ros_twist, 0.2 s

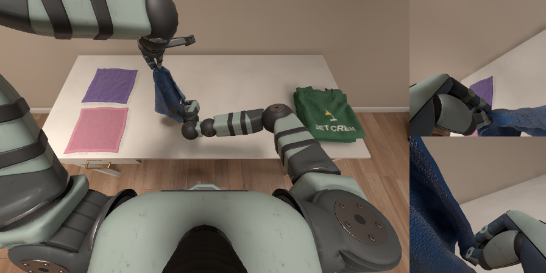R 540 95 973, 62 61 -50, 70 -72 -1, 0, tips 12 30 105, 18 41 105, 3 40 106, -11 38 102. L 531 154 1197, 8 6 -100, -84 -53 -9, 0, tips 10 -29 105, 18 -40 105, 2 -42 107, -10 -38 102. Base. Head 0 66. Camera 115 0 1546, 41 0 -91, 0 -100 0

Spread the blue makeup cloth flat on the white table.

right_twist: {linear: {x: 0.000, y: 0.000, z: 0.000}, angular: {x: 0.00, y: 0.00, z: 0.00}}
right_gripper: {position: 0.000}
right_thumb: {thumb_x: 0.000, thumb_y: 0.000, thumb_z: 0.000}
right_index: {index_x: 0.000, index_y: 0.000, index_z: 0.000}
right_middle: {middle_x: 0.000, middle_y: 0.000, middle_z: 0.000}
right_ring: {ring_x: 0.000, ring_y: 0.000, ring_z: 0.000}
left_twist: {linear: {x: 0.000, y: 0.000, z: 0.000}, angular: {x: 0.00, y: 0.00, z: 0.00}}
left_gripper: {position: 0.000}
left_thumb: {thumb_x: 0.000, thumb_y: 0.000, thumb_z: 0.000}
left_index: {index_x: 0.000, index_y: 0.000, index_z: 0.000}
left_middle: {middle_x: 0.000, middle_y: 0.000, middle_z: 0.000}
left_ring: {ring_x: 0.000, ring_y: 0.000, ring_z: 0.000}
cmd_vel: {linear: {x: 0.000, y: 0.000}, angular: {z: 0.00}}
head: {pan: 0.00, tilt: 0.00}
